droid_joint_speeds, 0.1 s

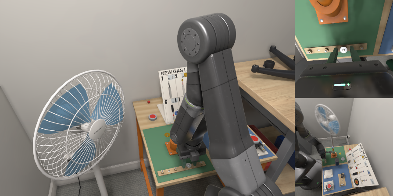R joints 31 38 126 0 16 20, 264 -199 26, 0 0 -100, -77 -64 0, 40. Torso joints 381. Base. Camera 167 347 765, 38 -72 -58, -89 -45 -3

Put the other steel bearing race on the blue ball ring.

[0.01, -0.01, -0.01, 0.01, 0.02, -0.02, 1.00, 0.000, 0.000, 0.000, 0.00]
